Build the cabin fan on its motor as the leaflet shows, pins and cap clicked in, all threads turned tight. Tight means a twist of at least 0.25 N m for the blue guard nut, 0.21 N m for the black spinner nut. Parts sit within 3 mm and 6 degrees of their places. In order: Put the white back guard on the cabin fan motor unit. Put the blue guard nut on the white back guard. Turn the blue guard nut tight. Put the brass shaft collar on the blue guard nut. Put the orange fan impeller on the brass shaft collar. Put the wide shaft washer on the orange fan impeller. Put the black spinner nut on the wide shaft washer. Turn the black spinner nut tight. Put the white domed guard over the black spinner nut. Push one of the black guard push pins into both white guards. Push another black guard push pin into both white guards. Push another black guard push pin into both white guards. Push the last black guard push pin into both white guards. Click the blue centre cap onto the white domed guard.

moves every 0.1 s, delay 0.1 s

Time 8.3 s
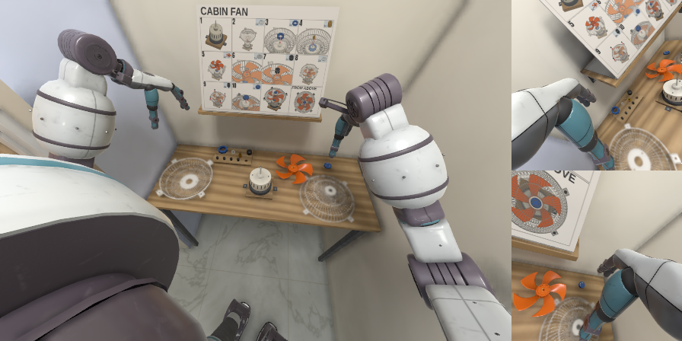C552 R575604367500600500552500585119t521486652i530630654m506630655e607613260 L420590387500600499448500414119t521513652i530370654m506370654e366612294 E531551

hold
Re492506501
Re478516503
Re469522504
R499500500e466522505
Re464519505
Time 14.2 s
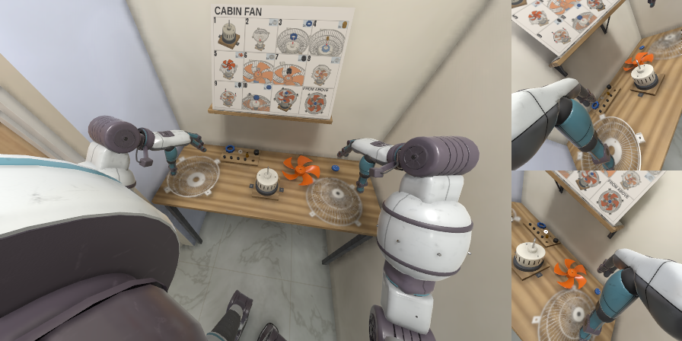C552 R583613339504599511489490599119t521486652i530630654m506630655e586643231 L436621360502599513436511424119t521513652i530370654m506370654e380637253 E531551

R521499488500504500500 L524499507500504499500 B496505518
R522499487500504500500e505501489 L525500507500504500500e507502519 B496505520
R523500487500504500500e505501489 L527500508500504500500 B496505521
R524501486500505500500e507501487 L529500507500504500500 B496505522
R525501484499505500500e508501486 L531500506500505500500 B496505522
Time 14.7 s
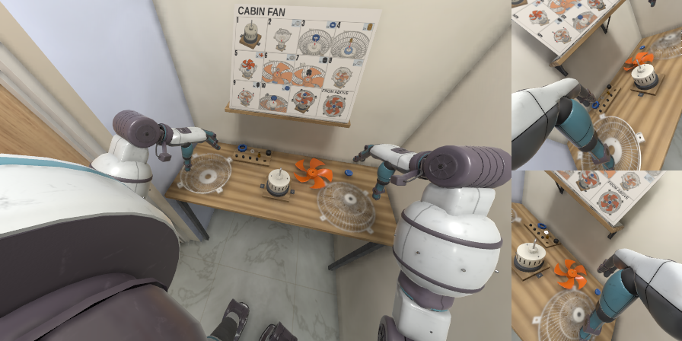C552 R595612332505599511496489599119t521486652i530630654m506630655e590643224 L450621364503599513431511429119t521513652i530370654m506370654e383638264 E531551

R526499483500505500500e508500486 L531499506501505499500 B496505523
R525500482500504500500e507500484 L531500506500505499500 B496506523
R525501481499504499500e507500484 L532500505500505500500 B495506524
R525500482500505499500e507499484 L533499506501505500500 B495506524
R525501481500505500500e507500483 L532500504500505499500 B496505524
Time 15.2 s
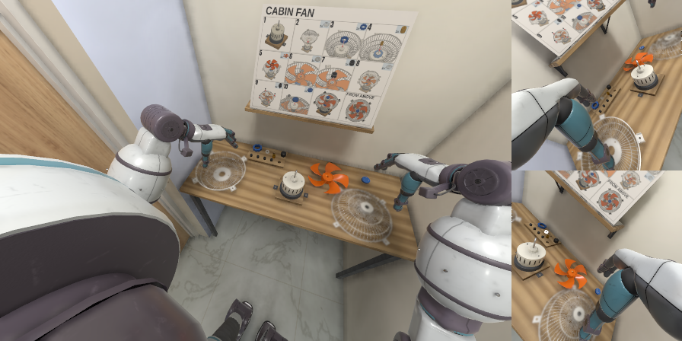C552 R611613321506599510506489599119t521486652i530630654m506630655e594643215 L469621367504599513424511436119t521513652i530370654m506370654e389638278 E531551

R525500480500505500500e507500484 L532500503500505499500 B496505524
R524500480500505500500e506500485 L533500503500504500500 B495506523
R523500480500505500500e505500485 L532500503500504500500 B495506523
R521499481500504500500e504499485 L529499502500505499500 B496505522
R519500482499504500500 L528500501500505499500 B496505521
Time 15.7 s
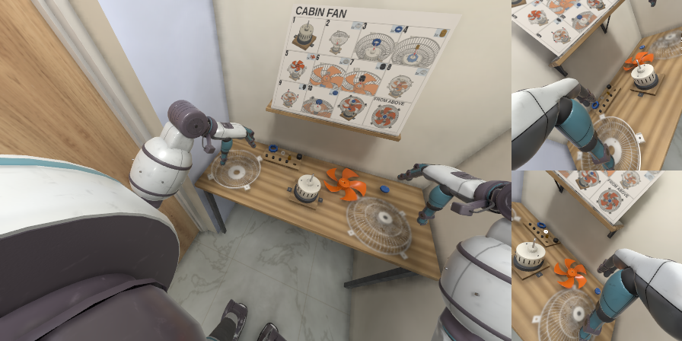C552 R623612311507599510514489598119t521486652i530630654m506630655e597643206 L486621369505599512419511443119t521514652i530370654m506370654e397638289 E531551

R519501482499504500500 L528501500500504500500 B496505520
R518501482500504500500 L526500500500504500500 B497504519
R516500483500504500500 L523499500500504499500 B497504518
R515500485500503500500 L522500500500503499500 B497504516
R513500487500503500500 L520500500500502500500 B497504514
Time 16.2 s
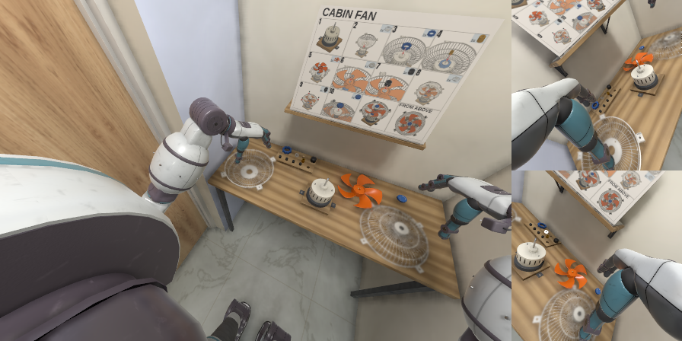C552 R632613302507599509521490597119t521486652i530630654m506630655e598643200 L499621369506599511415511448119t521514652i530370654m506370654e403639296 E531551

R511500488500503500500 L517500499500502500500 B497503512
R510500489 L514500499500502500500e511503505 B498502511
R508500491500502500500 L512500499500502500500 B499502509
R506500494 L511500500500502500500 B499502507
R504500496 L507500501 B499501505
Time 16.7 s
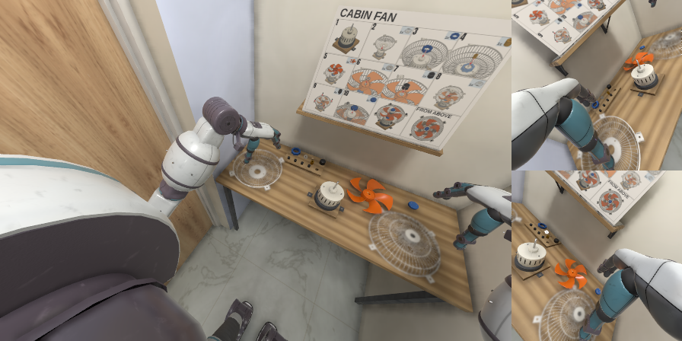C552 R637612296508599509525489596119t521486652i530630654m506630655e599643195 L507621369506599511413511452119t521513652i530370654m506370654e409639301 E531551

R502500497 L503500500 B499501504
hold
hold
hold
hold
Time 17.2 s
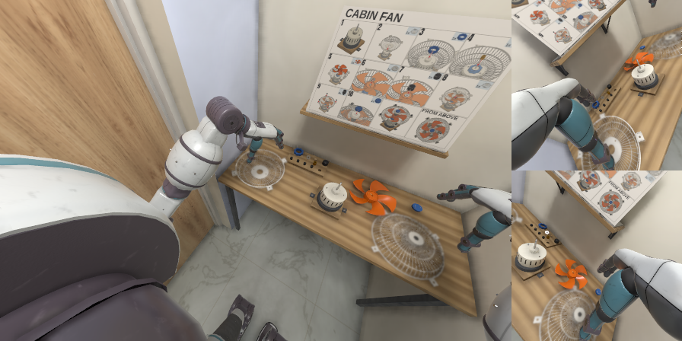C552 R638612295508599509525489596119t521486652i530630654m506630655e599643194 L509621369506599511413511452119t521513652i530370654m506370654e410639301 E531551

E497500
E479500
E448500
E416500
E394500
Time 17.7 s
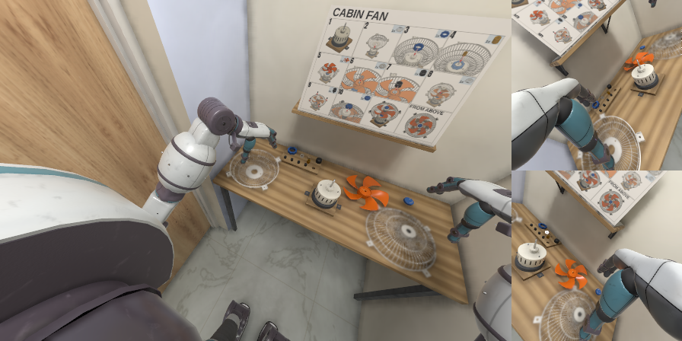C552 R624612318506599510508489599119t521486652i530630654m506630655e604643212 L484621368504599512423511438119t521513652i530370654m506370654e399639284 E521551

E391500
E407500
E439500
hold
hold
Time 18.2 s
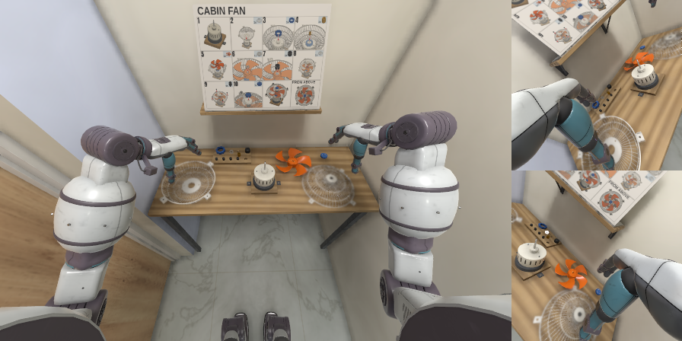C552 R574612363501599512465489593119t521486652i530630654m506630655e601643259 L426621348499599513457511410119t521513652i530370654m506370654e385639236 E496551

hold
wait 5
Li502500500m501500500
Li503500500m502500500
Li503500500m503500500
hold
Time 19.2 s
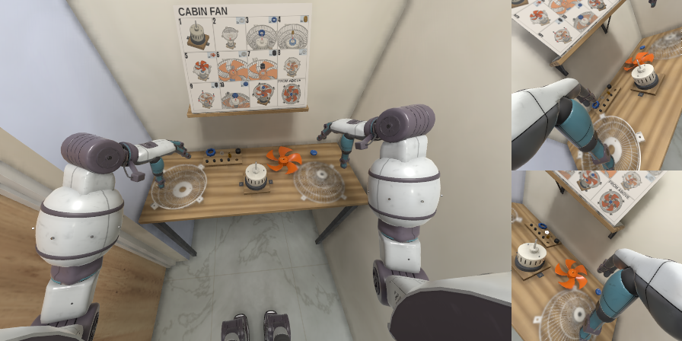C552 R572612364501599512463489592119t521486652i530630654m506630655e600643260 L424621347499599513458511410119t521514652i532371654m507370654e385639234 E495551

hold
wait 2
L495506496503500499500t500499500i500504501m500501500
L490514493506499497500t500496501i500508501m500505500
L484522488510499495500t500493501i500510501m500508500
L480526485513499493500t500490501i501510500m500510500
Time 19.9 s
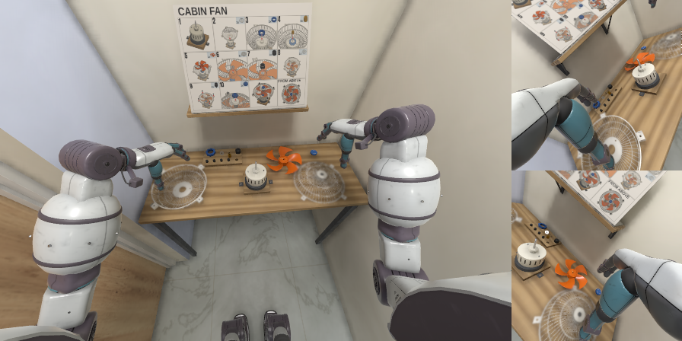C552 R572612364501599512463489592119t521486652i530630654m506630655e600643260 L420626345503598521459520411113t522510653i533379655m509374654e387642221 E495551

L477530483515498493500t500489501i501510500m500511500
L476533483515497493500t500489500i500510500m500511500e531509430
L476534482516498492500t500489500i500510500m500511500e532505435
L476534482516498492500t500489500i500511500m500511500
L475535482515497493500t500490500i500511500m500511500
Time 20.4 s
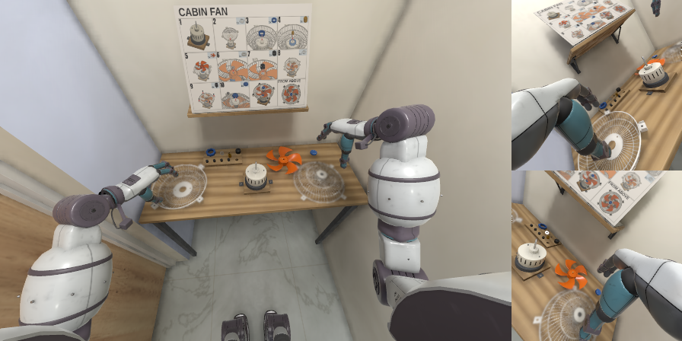C552 R572612364501599512463489592119t521486652i530630654m506630655e600643260 L410641338514588545466547418082t522494653i534393655m509390654e400645186 E495551

L475534483516497493500t500490500i500504500m500511500e520494458
L476533484515498493500t500491500i500504500m500505500e522497469
L479530486513497494500t500497500i500503500m500505500
L484523490510497495500t500498500
L490516493507499496500i500501500m500502500
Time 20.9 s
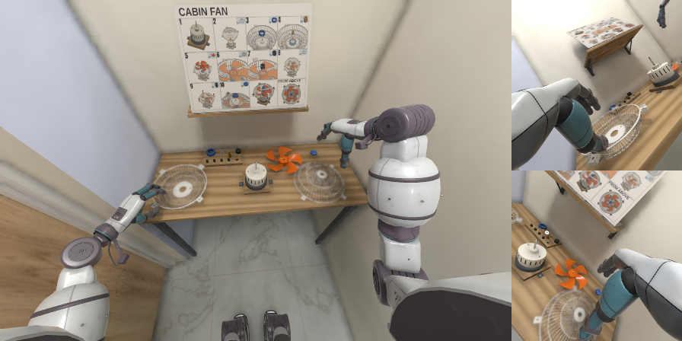C552 R572612365501599512463489592119t521486652i530630654m506630655e600643260 L397658330522570568478572434059t522483654i534403655m509403654e414645172 E495551

L495508497t500492499i500504499m500504499
L498503500t500498500i500501500m500501500
Lt500497500i500502500m500502500
Lt500502500i500499500m500499500
Li500499500
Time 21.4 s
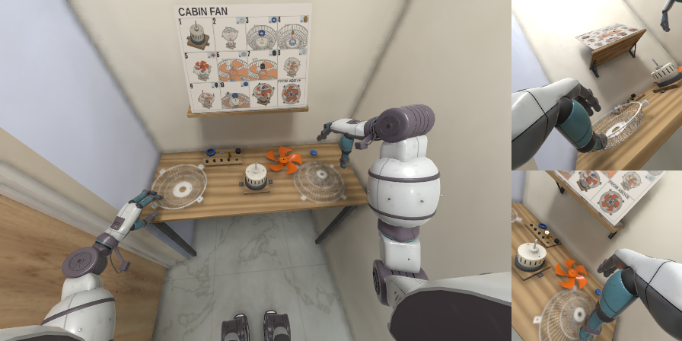C552 R572612365501599512464489592119t521486652i530630654m506630655e600643260 L396659329523567570479574436054t522479653i534405655m509404654e416646172 E495551

hold
hold
L501506502t500498500i500502500m500501500
L503511504500499501500t500495500i500505500m500504500
L503513506i500505500
L503511507t500496500i500505500m500504500
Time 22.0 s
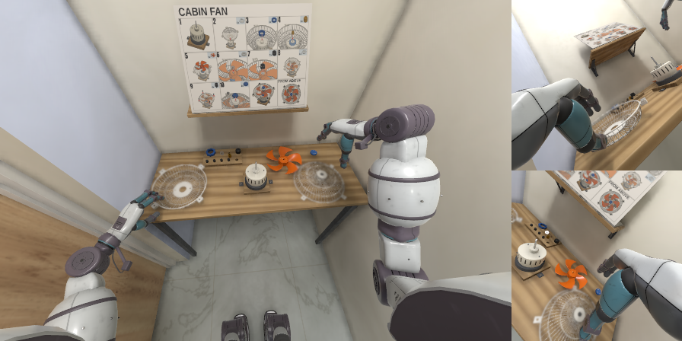C552 R572612364501599512463489593119t521486652i530630654m506630655e600643260 L397662330522568570479574436050t522477653i534407655m509406654e418647174 E495551

L503510507t500496500i500505500m500504500
L502511507i500505500m500504500
L501510506t500497500i500505500m500504500
L501509505t500496500i500505500m500504500
L502509504500500500500i500505500m500504500
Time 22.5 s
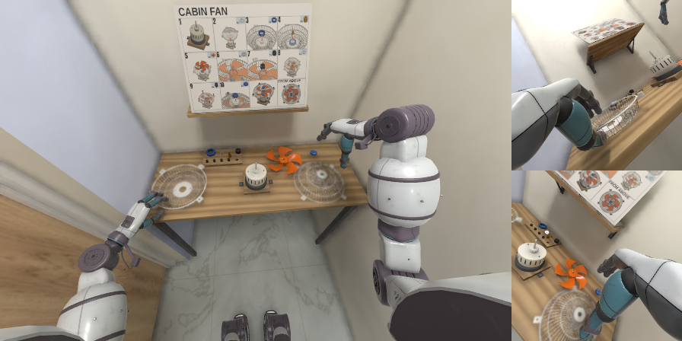C552 R572612364501599512463489593119t521486652i530630654m506630655e600643260 L398668334522568570479574436038t522472653i534415655m509412654e420649177 E495551

L502508504t499496500i500505500m500504501
L501507504t499496500i500505500m500504501
L500506503t500496500i500505500m500504500
L500505502t500496500i500505500m500506500
L500504500t500496500i500506500m500506500
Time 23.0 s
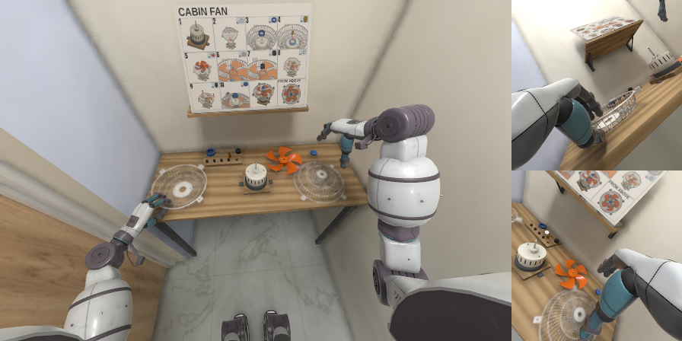C552 R572612364501599512463489592119t521486652i530630654m506630655e600643260 L398672336522568570479574436026t521467653i534422655m509419655e421650180 E495551

L500504499t500496500i500506500m500505500
L500503498t500495500i500506500m500506500
L500502498t500495500i500506500m500505500
L499502498t500495500i500506500m500505500
L499503498t500495500i500506500m500506500
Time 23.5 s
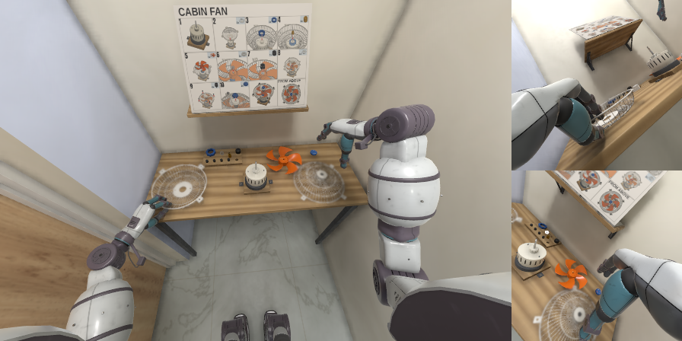C552 R572612365501599512463489592119t521486652i530630654m506630655e600643260 L398674335522568570479574436009t522459653i534432655m509428655e422650180 E495551

L499503498t500495500m500506500
Lt500495500i500502499m500506500
L500501499t500496499i499505498m500502499
L500501499t501488496i498509497m500505497
Lt502480492i497513495m499509494
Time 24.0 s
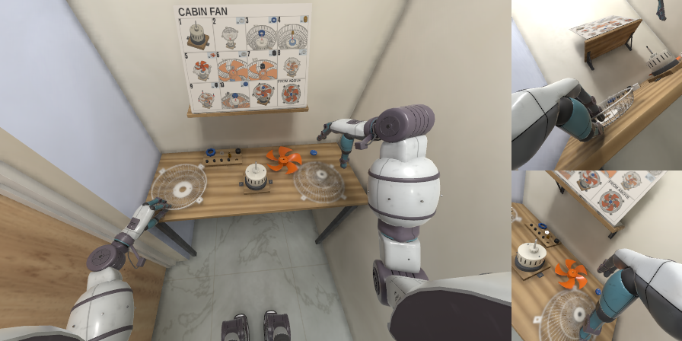C552 R572613365501599512464489592119t521486652i530630654m506630655e600643260 L398675334522568570479574436001t522455653i534434655m509433655e422650179 E495551

Lt502478492i496513495m499510494
Lt503477492i496513495m499510495
hold
hold
hold
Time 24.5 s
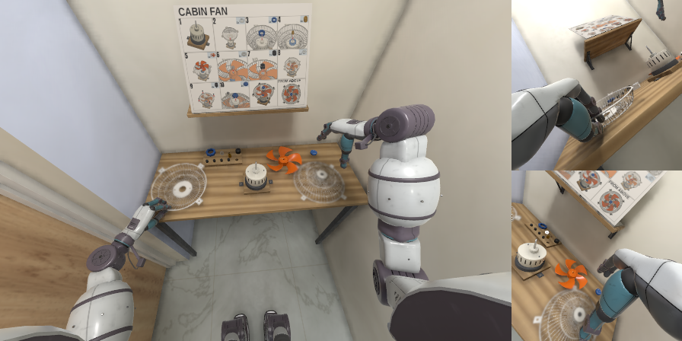C552 R572612364501599512463489592119t521486652i530630654m506630655e600643260 L398675334522568570479573435000t521454653i533437655m509434654e422650179 E495551

L500492500
L500484500
L500478500
L500477499
L500479499
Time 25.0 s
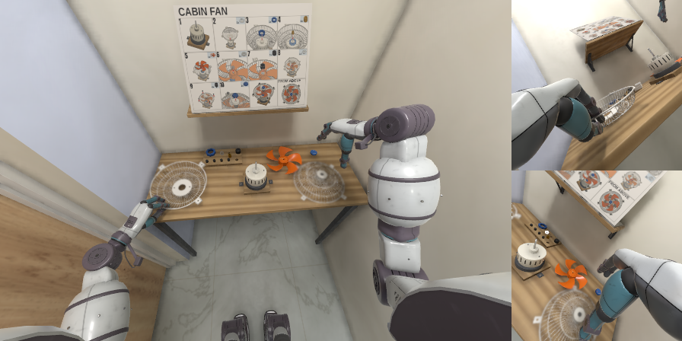C552 R572612364501599512463489592119t521486652i530630654m506630655e600643260 L398668334522568570479573435000t521455653i533438655m509434654e419649177 E495551

L500483500
L500491500
L500497500502500499500
hold
hold
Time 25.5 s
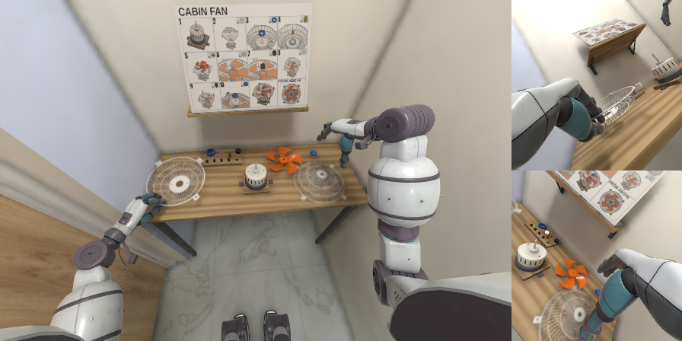C552 R572613364501599512463489593119t521486652i530630654m506630655e600643260 L398662334523567570480574436000t521454653i533438655m509434654e417648177 E495551

hold
hold
Lt504477491i498510496
hold
hold
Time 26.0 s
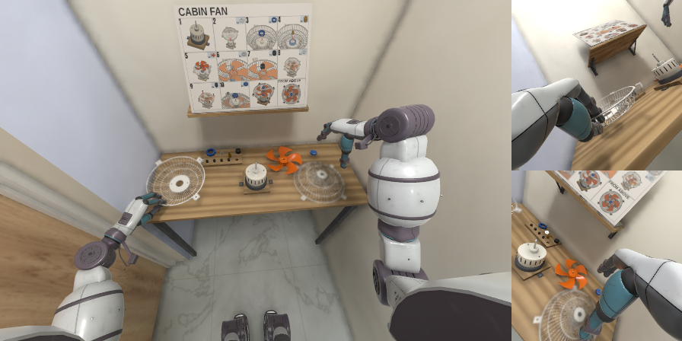C552 R572612364501599512463489592119t521486652i530630654m506630655e600643260 L398662334522567570479574436000t521454653i534438655m509434654e417648177 E495551

L510494501500500500500
L520487502
L531480503499500500500
L539475504498500500500
L544472506
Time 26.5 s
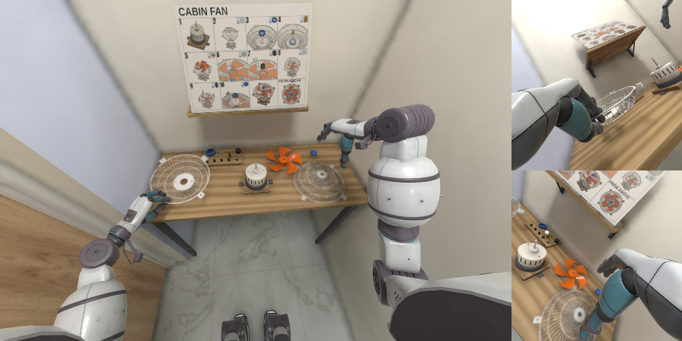C552 R572612364501599512463489593119t521486652i530630654m506630655e600643260 L410655336522570568479572434000t521454653i534438655m509434654e417648174 E495551

L545471506499500500500e518507505
L546471506498499500500e518507508
L546470506498499499500e504504507
L546470505499500499500e496502509
L546472505499500499500e497503512
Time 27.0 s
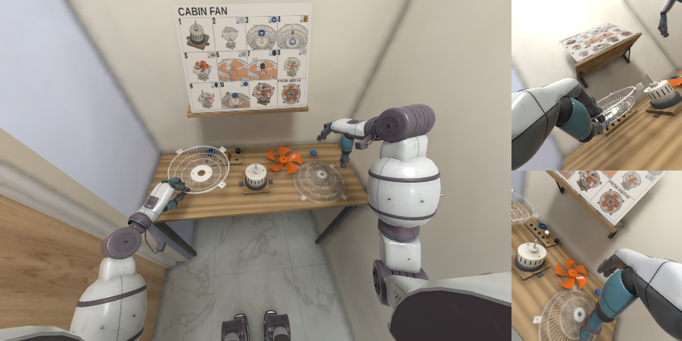C552 R572612364501599512464490593119t521486652i530630654m506630655e600643260 L432641338521572566480569430000t521454653i534438655m509434654e422650178 E495551

L547472506499500499500e500504517
L547473506e501505521
L548477506499501500500e501506523
L550480506498501500500e501506527
L551484506e501505528
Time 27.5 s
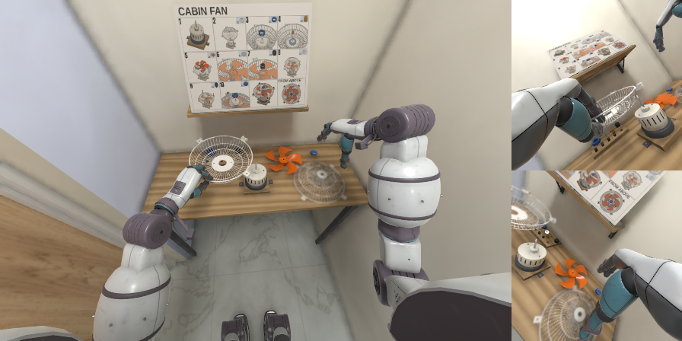C552 R572612364501599512464489593119t521486652i530630654m506630655e600643260 L461626342521575563480566428000t521454653i534438655m509434654e425654191 E495551

L551490506498500499500e501505529
L549495506498501500500e497504531
L545497506499501500500e494501530
L535501505499501500500t505477491m499511494e494501524
L524501503499501499500e502501516
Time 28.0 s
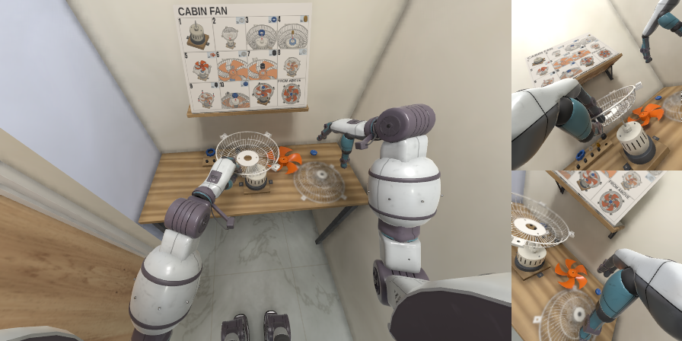C552 R572612364501599512464490593119t521486652i530630654m506630655e600643260 L485624345520578560479563425000t521454653i534438655m509434654e425656206 E495551

L512501501e504501507
L504499500e502500502
Le499499500
hold
hold
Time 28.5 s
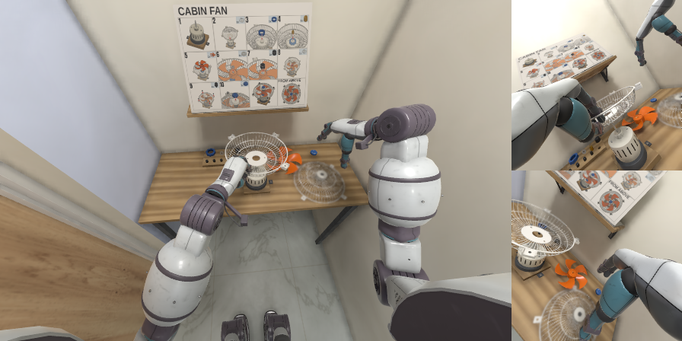C552 R572612364501599512463489592119t521486652i530630654m506630655e600642260 L489624345521578559479562424000t522454653i534438655m509434654e426656208 E495551

hold
hold
L501507502499500501500
L501515504497500502500
L501522504497501502500
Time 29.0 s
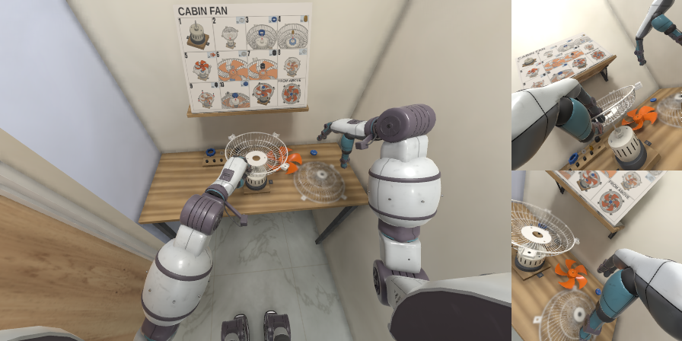C552 R572612364501599512464489592119t521486652i530630654m506630655e600643260 L490627346520580556478560423000t522454653i534438655m509434654e426657208 E495551

L501524504498501501500
L500522502499500500500
L500517501499500500500
L500508501
hold
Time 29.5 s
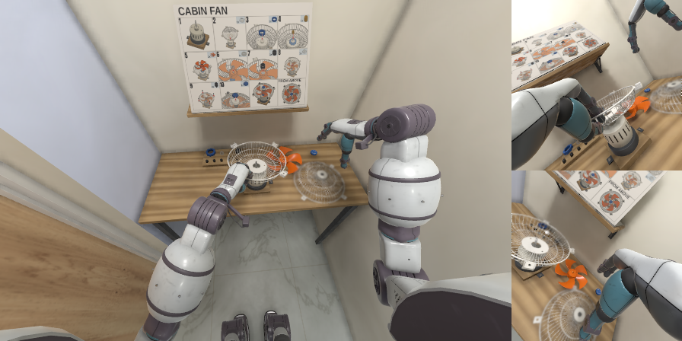C552 R572612364501599512463489592119t521486652i530630654m506630655e600643260 L490637347519582553477557421000t522454653i534438655m509434654e425656206 E495551

L500500500
hold
hold
hold
hold
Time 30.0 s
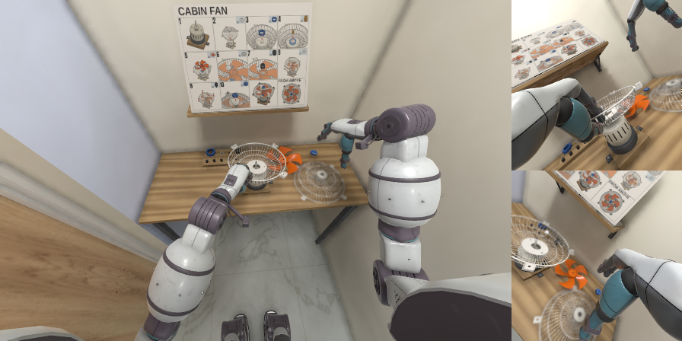C552 R572612364501599512463489592119t521486652i530630654m506630655e600643260 L490638347519582553477557421000t522454653i534438655m509434654e425656206 E495551

L500504500
L500508500
L499509498
L498507496501501500500
L497506494t506476491
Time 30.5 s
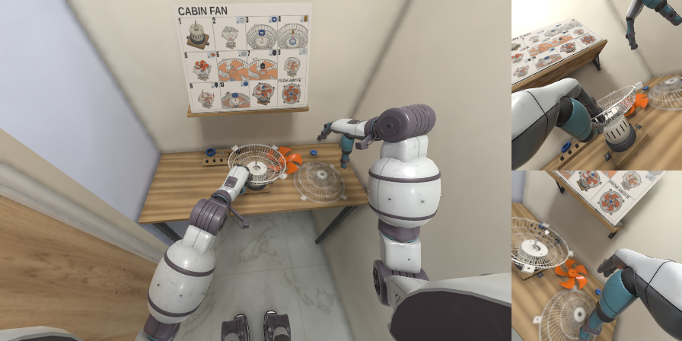C552 R572612364501599512463489592119t521486652i530630654m506630655e600643260 L490641347519582553476557421000t522454653i534438655m509434654e424656204 E495551

L497506494502500499500
L498506496503500498500
L499506496504500498500
L499505497504500498500
L499505498504500499500
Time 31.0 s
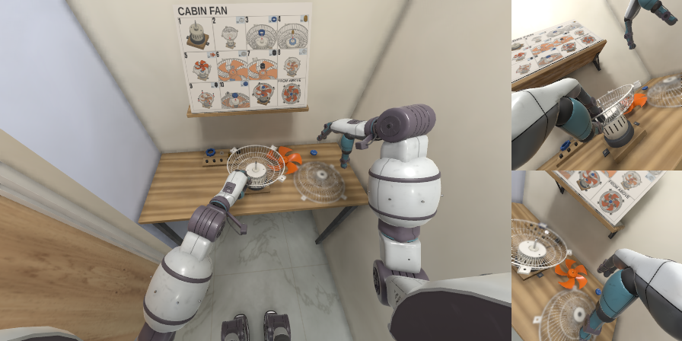C552 R572612364501599512463489592119t521486652i530630654m506630655e600643260 L489645345521579557477561424000t522454653i534437655m509434654e422655198 E495551

L499505498505500499500
L500506498505500498500
L501505498504500498500
L501504498503500499500
L501503500502500499500
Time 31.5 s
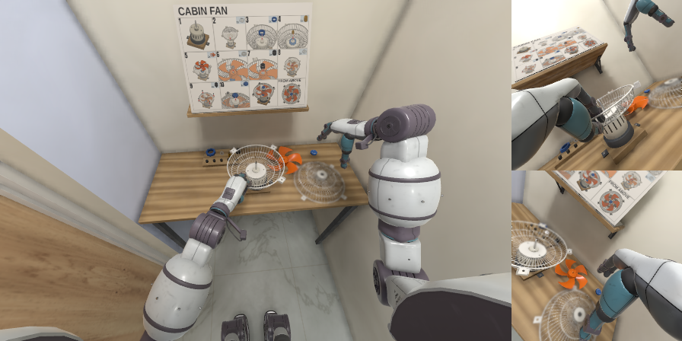C552 R572612364501599512463489592119t521486652i530630654m506630655e600643260 L489647345523575562479566428000t522454653i534437655m509434654e423654193 E495551

L501502502
L499501503
L497500501
L498501499
L500501498
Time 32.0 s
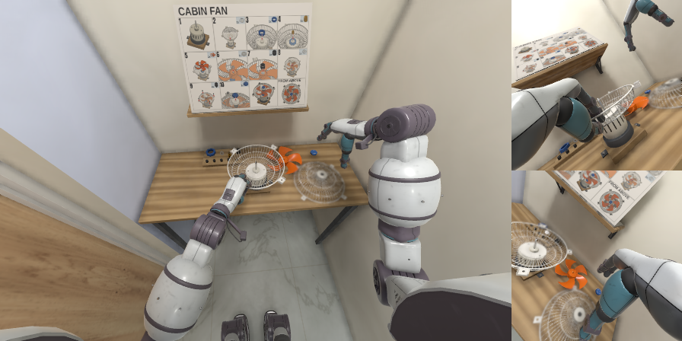C552 R572612364501599512463489592119t521486652i530630654m506630655e600643260 L488648345524575562479567428000t522454653i534437655m509434654e422654193 E495551

L501501499
L502500500
L501500500
L499500500
hold
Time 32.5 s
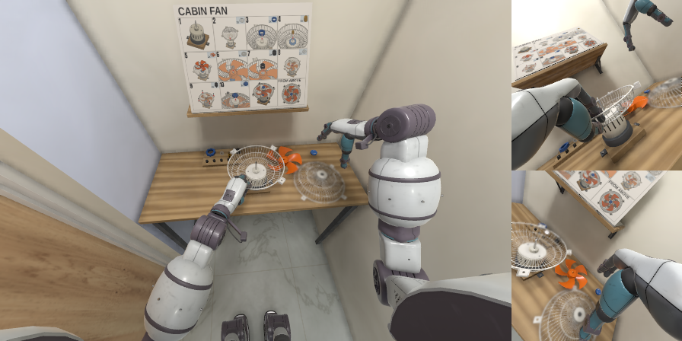C552 R572612364501599512463489592119t521486652i530630654m506630655e600643260 L489649345523575562479567428000t522454653i534437655m509434654e423654192 E495551

hold
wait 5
L500500500500500500500t502488496i498505498m499506497
Lt499500500i500501500m500501500
Lt500501500i500499500m500499500
hold
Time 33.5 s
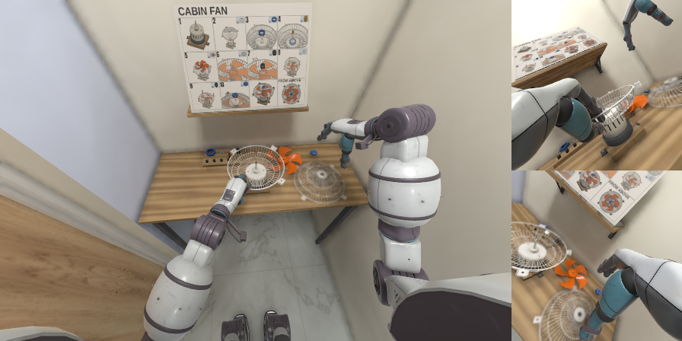C552 R572612364501599512463489592119t521486652i530630654m506630655e600643260 L489649345523575562479566428001t521456653i535436655m510433655e423654193 E495551

Lt501500500i500498500m500499500
Lt501501500i500499500m500499500
Lt501505500i500495500m500495500
Lt500509500i499491499m500489499
Lt499511500i500486500m499487499
Lt499511500i499487500m499488500
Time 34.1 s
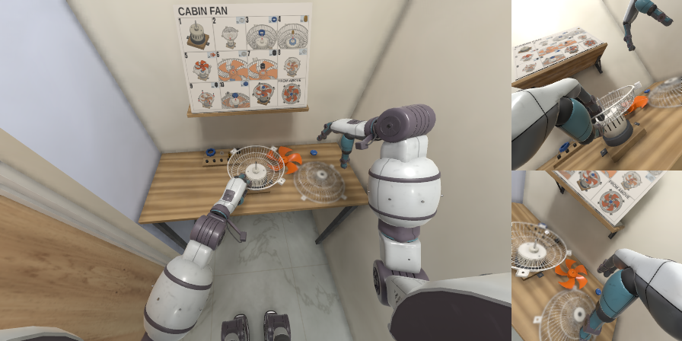C552 R572612364501599512463489593119t521486652i530630654m506630655e600643260 L489649345523575562479567428015t522462653i534429654m510425654e423654192 E495551

Lt500511500i500486500m500490500
Lt500511500i500487500m500490501
Lt500511500i500487500m500490500
Lt500512500i500488500m500489500
Lt500507500
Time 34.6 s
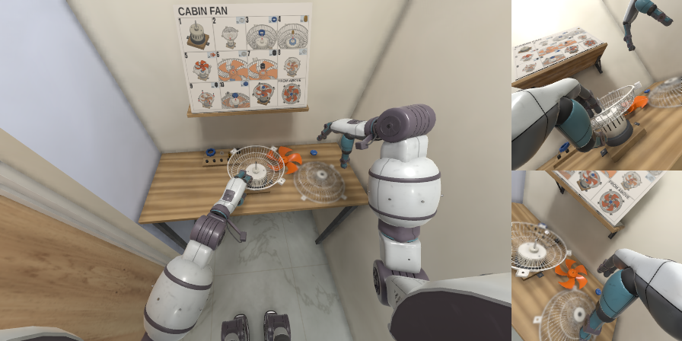C552 R572612364501599512463489592119t521486652i530630654m506630655e600643260 L489649345523575562479567428054t521481653i534406655m509406654e423654192 E495551

Lt500503500
Lt500499500
hold
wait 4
L499495498
L497486493
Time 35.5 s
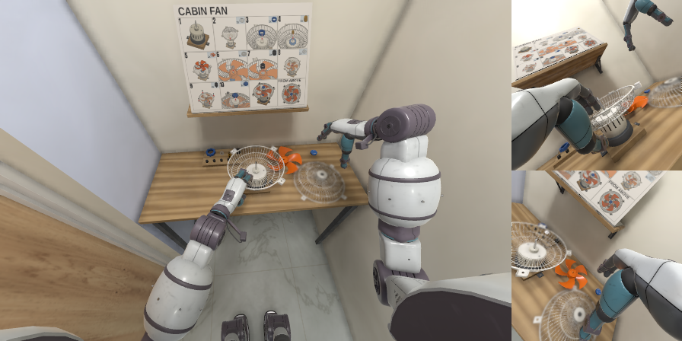C552 R572612364501599512463489592119t521486652i530630654m506630655e600643260 L489649345523575562479567428060t521483653i534402655m509402654e423654192 E495551

L494479488
L493476487499500500500
L489478490496500502500
L485482494491501505500
L481486498487502507500
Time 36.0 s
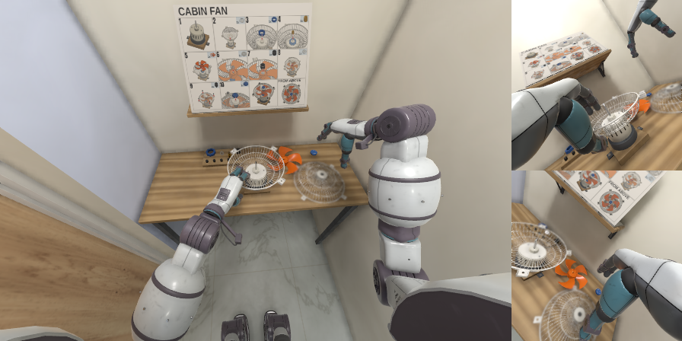C552 R572612364501599512463489592119t521486652i530630654m506630655e600643261 L483637339521579557477561424060t521483653i534402655m509402654e416653195 E495551

L478487500485502508500
L477487500484501509500
L478487499483501509500
L478487499483502509500
L477488500483502510500
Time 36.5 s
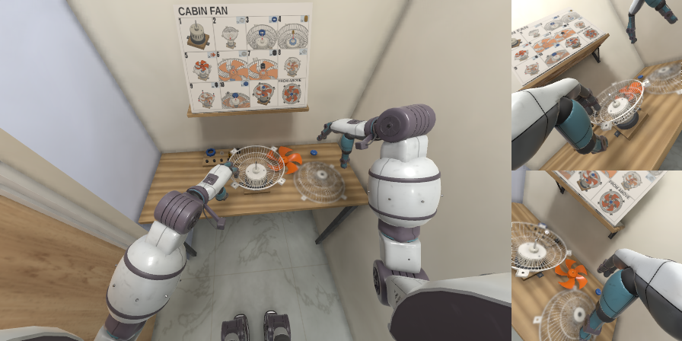C552 R572612364501599512464489593119t521486652i530630654m506630655e600643260 L472632337510593535468536413060t521483653i534402655m509402654e401649219 E495551

L477491505484503509500
L479496514487505507500
L480504527491508505500
L481511540495512504500
L482515548498514502500
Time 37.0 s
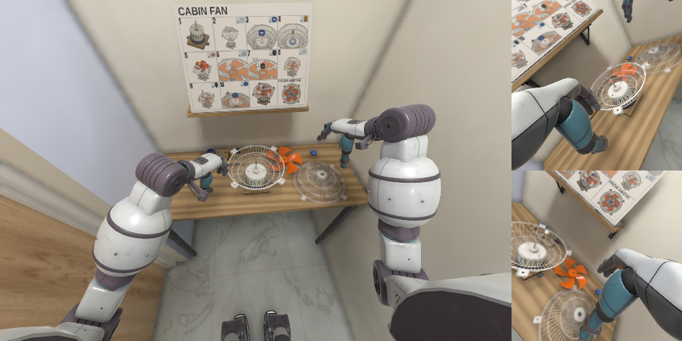C552 R572612364501599512464489593119t521486652i530630654m506630655e600643260 L459631347498599512452510413060t521483653i534402655m509402654e391641241 E495551

L482517550499515501500
L483518550499515500500e493485528
L483518549499514500500e497486530
L484519549500514501500e499485532
L484520549500514501500e501484535
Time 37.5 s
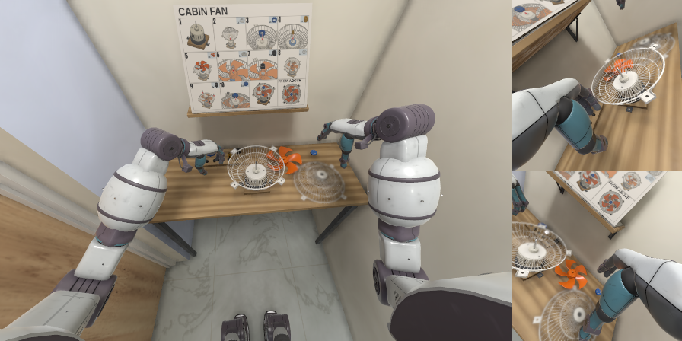C552 R572612364501599512464490593119t521486652i530630654m506630655e600643260 L450642374499600510430506429060t521483653i534402655m509402654e387633259 E495551

L484519550500514501500e505483538
L485520550499515501500e508482540
L486520550499515501500e512481542
L485518550500514501500
L485519549500514501500
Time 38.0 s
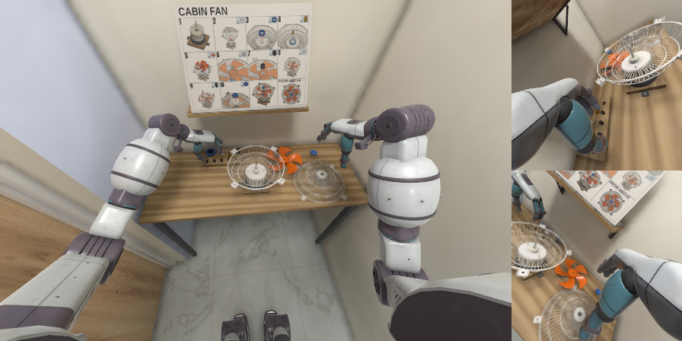C552 R572612364501599512464490593119t521486652i530630654m506630655e600643260 L442651398500600507414504449060t521483653i534402655m509402654e392622281 E495551

L484519549500514502500
L486518545500513502500
L488517540500511502500
L492517531500509502500
L496518516
